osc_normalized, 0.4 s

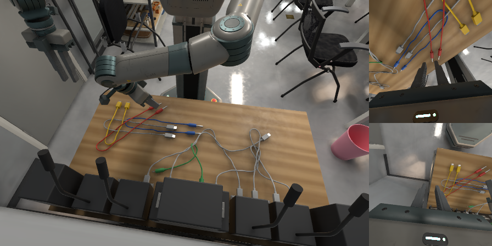R 497 -403 204, 17 0 -99, 0 100 0, 30. L 493 -107 98, -32 27 -91, -63 -77 -1, 27. Base. Camera 933 81 693, -52 -7 -85, -13 99 0

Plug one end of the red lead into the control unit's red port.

[0.001, 0.002, 0.001, 0.000, 0.000, 0.000, 0.53, -0.041, -0.001, -0.063, -0.001, -0.003, -0.022, 0.58, 0.000, 0.000, 0.000]
